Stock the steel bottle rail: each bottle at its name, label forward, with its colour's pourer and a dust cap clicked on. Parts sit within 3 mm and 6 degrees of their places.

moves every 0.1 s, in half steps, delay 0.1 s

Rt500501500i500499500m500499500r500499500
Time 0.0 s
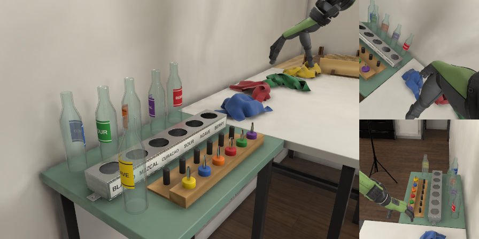C522 R586553490500600500413500550096t515488623i521606624m504606625r487607622e648443475

R502496499501502502500t500509501i500491501m500491500r500491500
R505492497503504508500t500512501i500487501m500488500r500488500
R513486494506508513500t500515501i500487501m500488500r500488500
R522480493510514520500t500513500i500488500m500488500r500488500
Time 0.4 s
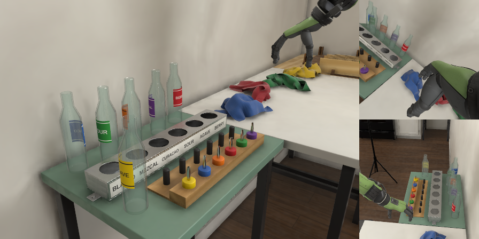C522 R587551489495600502415495552078t515501624i521592626m504594625r488595622e655445475

R524476492512522526500t500512500i500489500m500488500r500488500
R524476490514528529500t500513500i500490500m500488500r500488500
R519476488514532526500t500510500i500490500m500488500r500489500
R513480487514536522500t500507500i500496500m500499500r500495500
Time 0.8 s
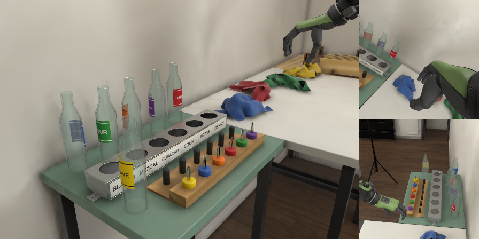C522 R591546488477596514430474566048t515516625i521578626m504579625r488579622e681465470

R508482486511538517500t500501500i500497500m500497500r500497500
R504486483507540512500t500505499i500495499m500497499r500498500
R501486483503542508500t500501500i500498500m500497500
R496492479496542498500t500506499i500496499m500498499
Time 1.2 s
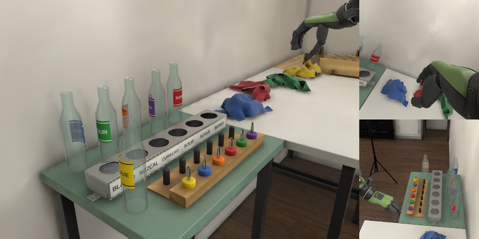C522 R592542485474593527455464581039t515521624i521573625m504576625r488576622e691500455

R493496478489540490500t500498500i500501500m500499500
R493504478483534485500
R497508481481524481500
R502510485485516484500
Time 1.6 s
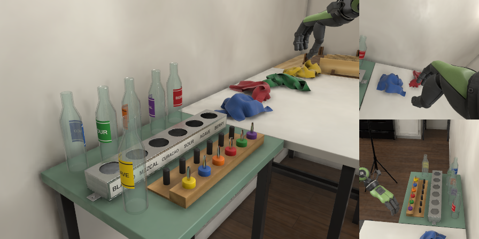C522 R592543480490597521473477593040t515519624i521574625m504575625r488575622e674527442

R504506491488508489500
R504504495494504494500
hold
R501500502
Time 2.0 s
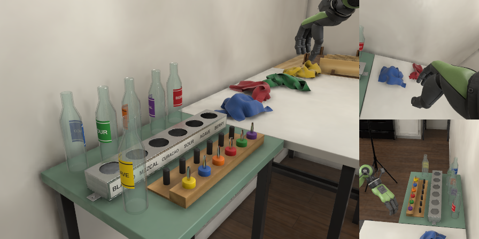C522 R592544479496599517476483595041t515519624i521574625m504575625r488575622e669530440

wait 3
Ri500502501
Rt500493502i499509502m500491495r500496498
Rt500483502i497519501m501479482r501478488
Rt500476500i495525498m502472463r502466468
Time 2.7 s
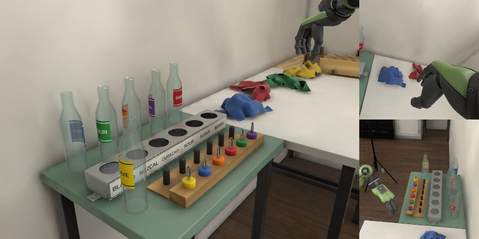C522 R592544479496598517476483595048t515511626i520585627m505563617r488567618e669530440

Rt500477497i495520497m502481459r502473452
Ri497511497m501491475r502489461
Ri499504499r501498483
Rm500500495r500500494
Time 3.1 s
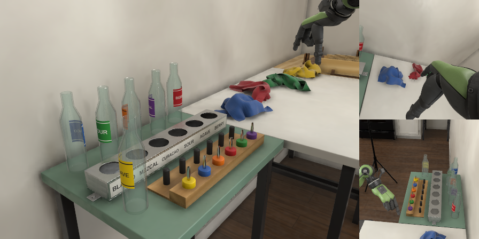C522 R592544479496598517476483595071t515489623i515605624m506543579r490540569e669530441

Rr500501497
Rr500501497
B500500502
B500500507
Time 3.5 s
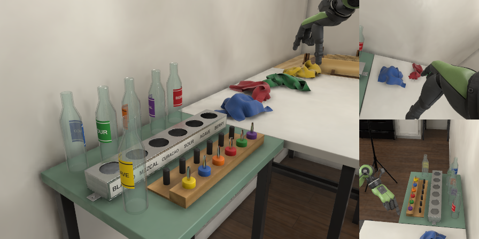C522 R592544479496598517476483595072t515488623i515606624m506544575r490540566e669530441

B500500516
B500500525
R497500499 B500500534
B500500542
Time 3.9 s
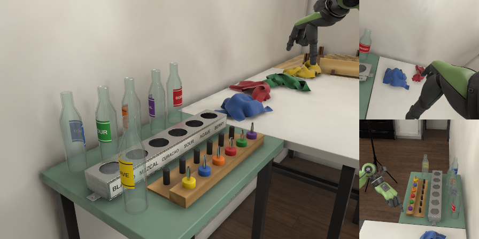C522 R584544476494598516469483594072t515488623i515606624m506544575r490540566e662530442

B500500550
R499498498 B500500556
B500500563
B500500568
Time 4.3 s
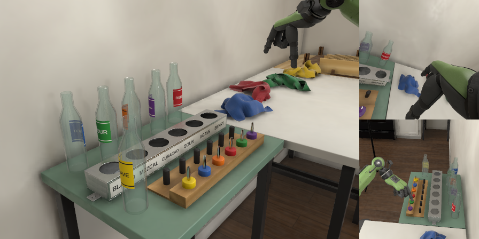C522 R563544465492599515455483587072t515488623i515606624m506544575r490540566e647530444

R499500498 B500500573
B500500577
B500500581
B500500583
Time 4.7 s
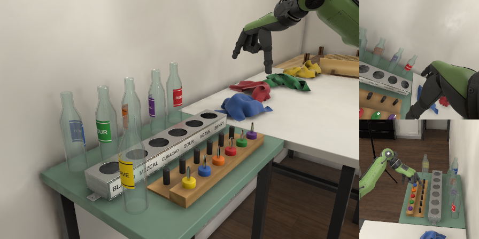C522 R539544444489599513436483575072t515488623i515606624m506544575r490540566e624530443

R499500498 B500500584
B500500584
B500500584
B500500583
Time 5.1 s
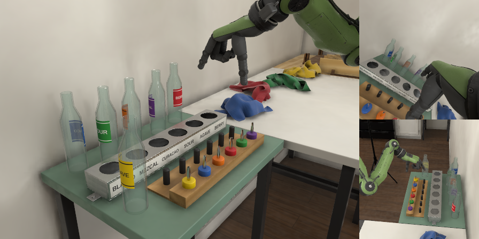C522 R518544416486599510420483557072t515488623i515606624m506544575r490540566e601530436

B500500580
B500500577
B500500572
B500500567
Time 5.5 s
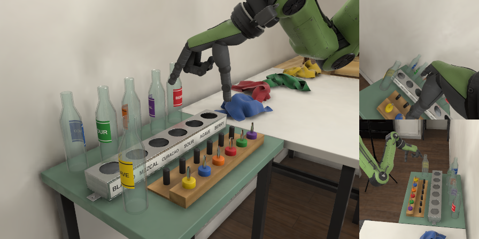C522 R505544387484599506409483537072t515488623i515606624m506544575r490540566e582530425

B500500561
B500500555
R501500502 B500500548
B500500539
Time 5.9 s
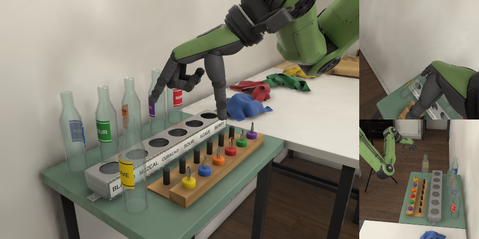C522 R500544364483599504404483521072t515488623i515606624m506544575r490540566e570530414

B500500530
B500500522
B500500514
R501500502 B501500506
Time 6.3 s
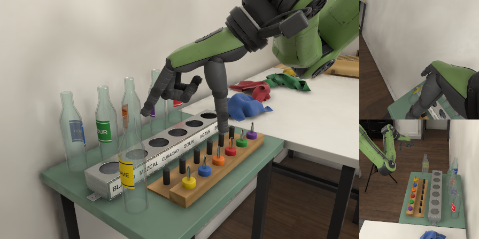C522 R500544354483599502403483515072t515488623i515606624m506544575r490540566e565530410

B509500501
B523500499
B539500499
B551500499
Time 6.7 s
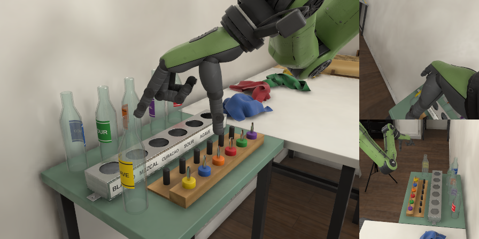C522 R494543350482598502403482514072t515488623i515606624m506544575r490540566e558530404

B557500499
B558500499
B555500499
B547500499
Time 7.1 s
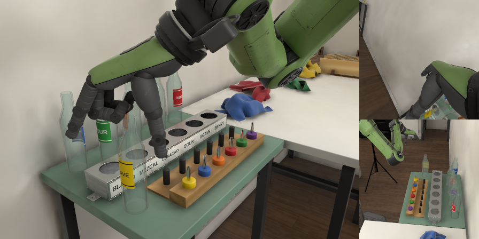C522 R473544334483599502403483515072t515488623i515606624m506544575r490540566e539530390

B536500499
B521500499
B507500498
B499500492
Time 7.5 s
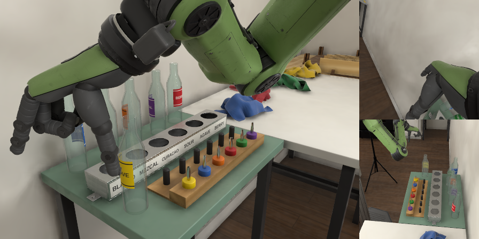C522 R465544328483599503403483515072t515488623i515606624m506544575r490540566e531530384

B498500482
R501498502 B500500470
B501500461
R496502500 B500500452
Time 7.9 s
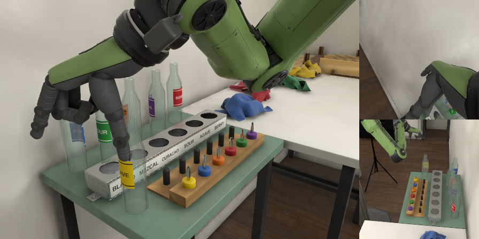C522 R467544339483598504404483522072t515488623i515606624m506544575r490540566e536530390

R501500502500500500500 B500500444
R505498504 B500500436
B500500430
R500500500 B500500425
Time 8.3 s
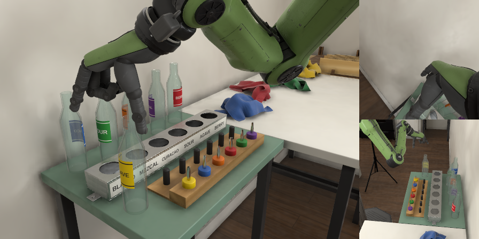C522 R473544365484598507410482540072t515488623i515606624m506544575r490540566e550530401

B500500421
B500500419
B500500418
B500500418
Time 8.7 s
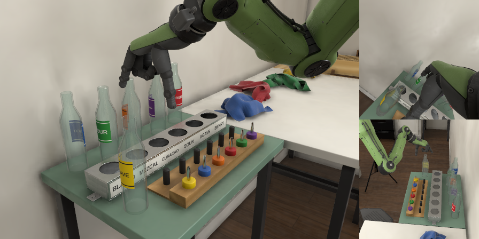C522 R487544395486598511422482560072t515488623i515606624m506544575r490540566e571530412

B500500420
R500500500 B500500423
B500500426
B500500432
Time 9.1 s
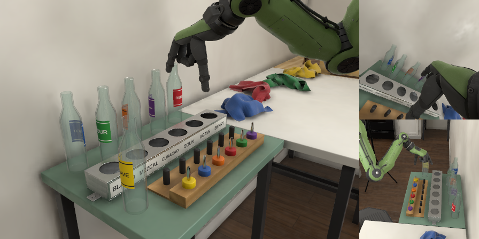C522 R507544420489598514438482576072t515488623i515606624m506544575r490540566e593530418

B500500439
B500500447
B500500456
R497498499 B500500465
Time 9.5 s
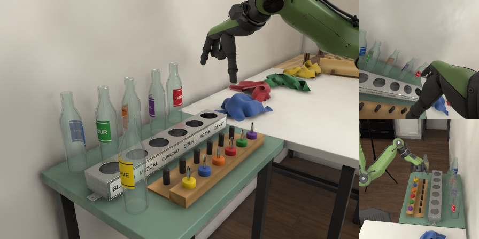C522 R524544435491598515451482585072t515488623i515606624m506544575r490540566e609530419

B500500475
B500500485
R499500498
hold
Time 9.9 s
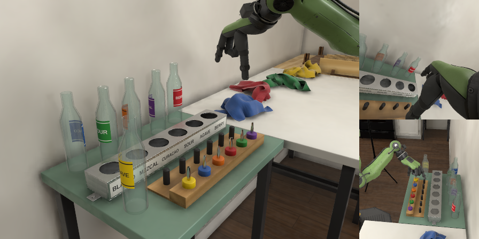C522 R530544439492598515455483588072t515488623i515606624m506544575r490540566e613530419

hold
hold
hold
R500510504499502498500t500504501i500499500
R503524512497504499500t500515502i500491502
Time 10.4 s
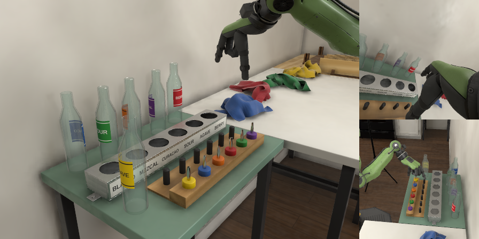C522 R530544439492598515455483588072t515488623i515605624m506544575r490540566e613530418

R507544522494510499500t500516501i500486501
R511564533493516497500t500513500i500485501
R514586545491520496500t500510500i500488500
R517602553488526496500t500514500i500488500
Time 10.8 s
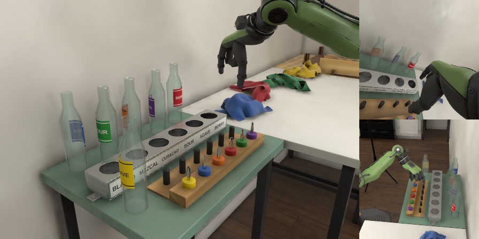C522 R532555444495599511462487592046t515506624i515589625m506544575r490540566e616530417

R519608557488530496500t500508500i500488500
R518606555488528496500t500504500i500495500
R514596545489520497500t500502500i500495500
R511578533493512500500
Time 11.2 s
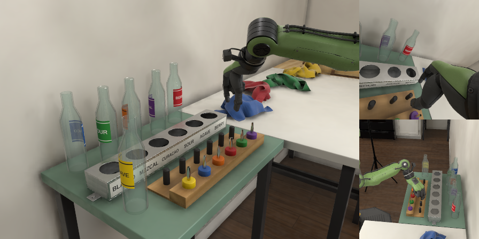C522 R535578456500600502481498598031t515515625i515578625m506544575r490540566e613533414

R507554519497500499500t500503500
R504532507500494500500t500505499i500494499m500500499r500500499
R503514501t500502500i499500500m500499500r499500500
Ri500501500r500500501
